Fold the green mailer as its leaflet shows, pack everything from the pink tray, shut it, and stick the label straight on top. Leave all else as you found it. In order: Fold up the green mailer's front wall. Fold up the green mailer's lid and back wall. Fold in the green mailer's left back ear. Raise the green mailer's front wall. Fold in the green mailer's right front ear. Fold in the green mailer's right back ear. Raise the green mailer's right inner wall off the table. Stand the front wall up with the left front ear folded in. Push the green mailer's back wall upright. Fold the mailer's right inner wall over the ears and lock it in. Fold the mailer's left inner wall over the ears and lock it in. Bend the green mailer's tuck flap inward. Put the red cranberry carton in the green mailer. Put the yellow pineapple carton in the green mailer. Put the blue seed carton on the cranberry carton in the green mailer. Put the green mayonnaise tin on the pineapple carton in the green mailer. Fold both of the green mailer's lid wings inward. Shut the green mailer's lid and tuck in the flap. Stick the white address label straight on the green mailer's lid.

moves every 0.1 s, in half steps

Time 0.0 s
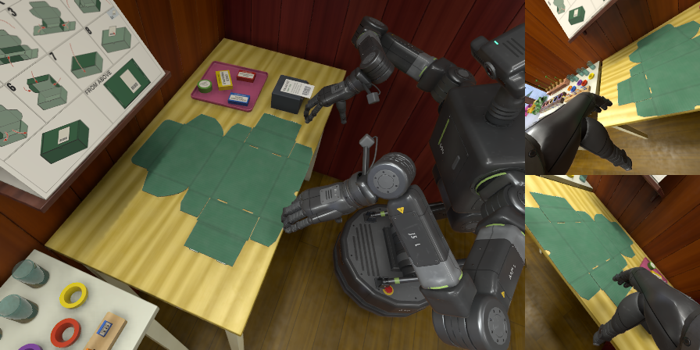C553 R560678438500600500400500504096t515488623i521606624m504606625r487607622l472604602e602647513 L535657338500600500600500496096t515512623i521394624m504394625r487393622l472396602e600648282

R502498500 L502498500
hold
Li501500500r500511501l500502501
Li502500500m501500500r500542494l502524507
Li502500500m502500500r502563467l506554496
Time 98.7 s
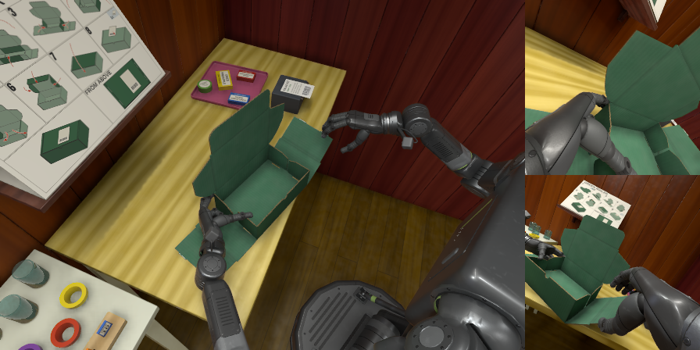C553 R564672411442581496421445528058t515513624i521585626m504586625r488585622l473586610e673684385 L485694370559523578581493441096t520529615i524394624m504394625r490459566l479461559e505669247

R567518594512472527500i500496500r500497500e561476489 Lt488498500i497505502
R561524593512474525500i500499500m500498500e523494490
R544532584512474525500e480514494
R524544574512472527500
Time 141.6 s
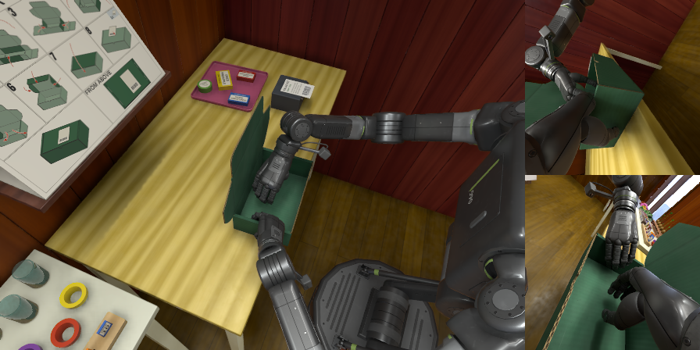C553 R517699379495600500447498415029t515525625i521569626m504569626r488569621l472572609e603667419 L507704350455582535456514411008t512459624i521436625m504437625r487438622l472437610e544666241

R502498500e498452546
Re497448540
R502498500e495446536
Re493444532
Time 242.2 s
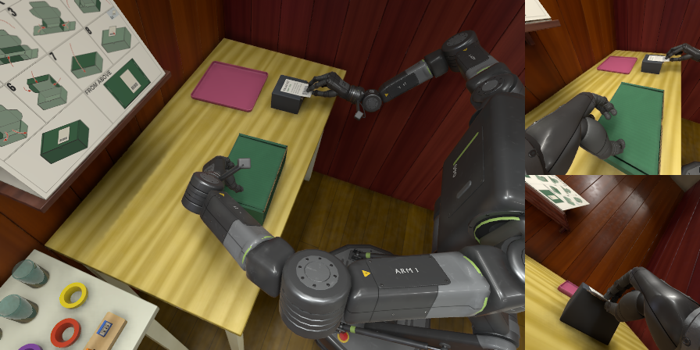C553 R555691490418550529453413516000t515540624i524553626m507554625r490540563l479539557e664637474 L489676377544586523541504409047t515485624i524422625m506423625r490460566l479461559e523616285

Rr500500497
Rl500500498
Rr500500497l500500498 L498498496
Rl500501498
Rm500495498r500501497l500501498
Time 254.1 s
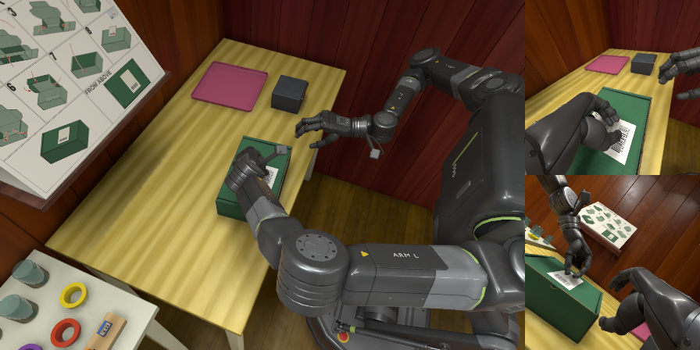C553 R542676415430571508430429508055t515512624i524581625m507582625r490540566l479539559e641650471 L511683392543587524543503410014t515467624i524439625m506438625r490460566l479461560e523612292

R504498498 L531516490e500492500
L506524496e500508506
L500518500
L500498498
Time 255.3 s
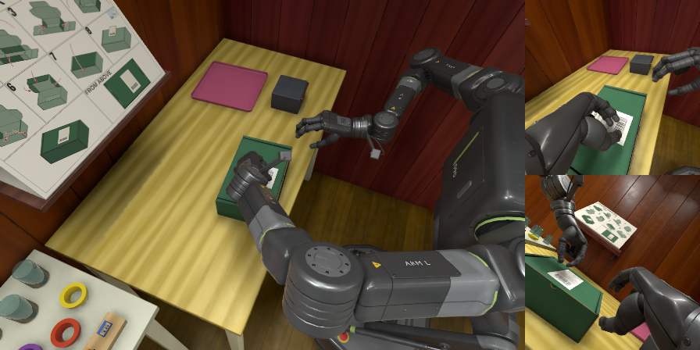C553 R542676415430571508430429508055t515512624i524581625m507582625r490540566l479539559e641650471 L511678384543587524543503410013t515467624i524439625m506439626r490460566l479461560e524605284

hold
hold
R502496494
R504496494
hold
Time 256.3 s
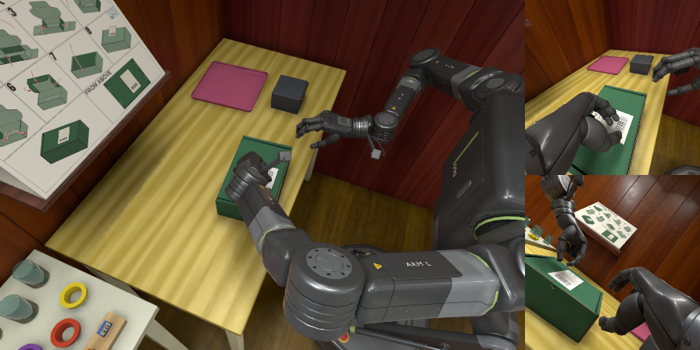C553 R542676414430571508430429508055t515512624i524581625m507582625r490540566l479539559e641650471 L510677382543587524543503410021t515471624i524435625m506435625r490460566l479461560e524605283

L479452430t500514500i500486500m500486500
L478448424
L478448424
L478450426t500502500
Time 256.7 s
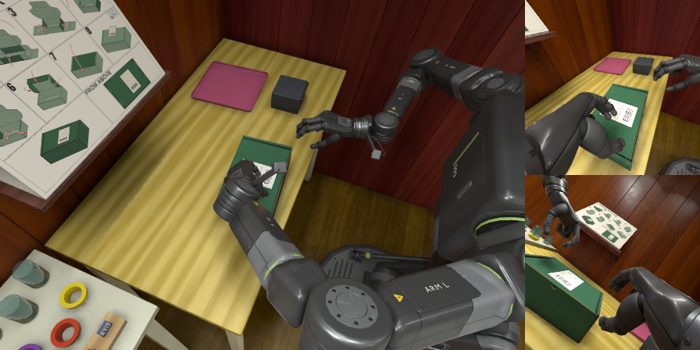C553 R542675414430571508430429508055t515512624i524581625m507582625r490540566l479539559e641650471 L505667366543587524544504410044t515483624i524424625m506423626r490460566l479461560e528601270

L484462445
L494482475
L500494496
hold
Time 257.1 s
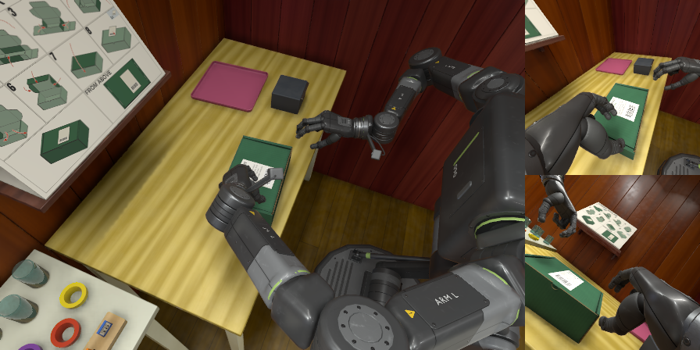C553 R542676414430571508430429508055t515512624i524581625m507582625r490540566l479539559e641650471 L504663361543587524543503410045t515483624i524423625m506423626r490460566l479461560e530599264

hold
hold
hold
hold
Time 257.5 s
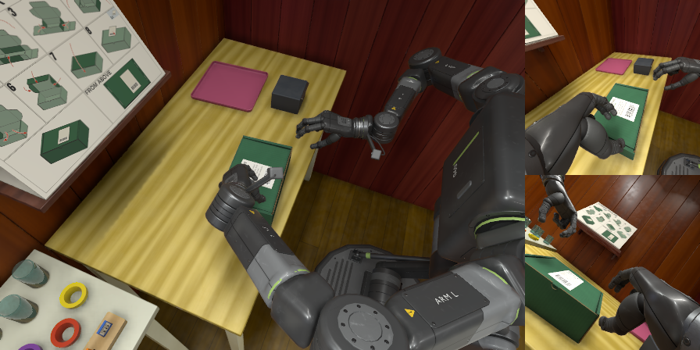C553 R542675414430571508430429508055t515512624i524581625m507582625r490540566l479539559e641650471 L504663361543587524543503410045t515483624i524423625m506423626r490460566l479461560e530599264

hold
hold
hold
hold
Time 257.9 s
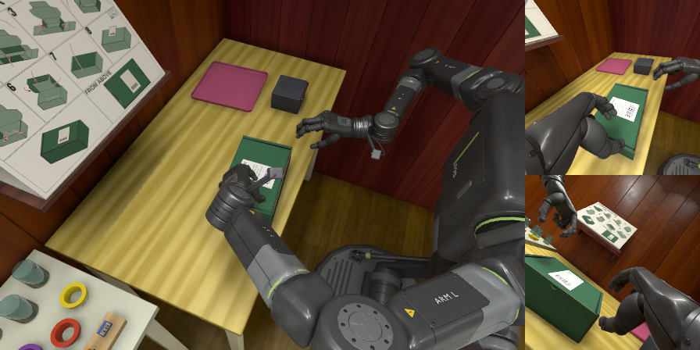C553 R542675414430571508430429508055t515512624i524581625m507582625r490540566l479539559e641650471 L504663361543587524543503410045t515483624i524423625m506423626r490460566l479461560e530599264

done
